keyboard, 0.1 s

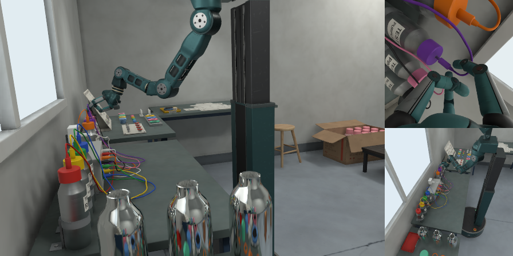R -514 194 1516, -86 46 -23, -44 -89 -11, 27, tips 0 29 107, 16 9 153, -16 9 152. Base. Camera 447, -1 20 98, 100 5 0

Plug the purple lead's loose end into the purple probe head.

> x4 index -6 -3 -2 middle 6 -4 -1
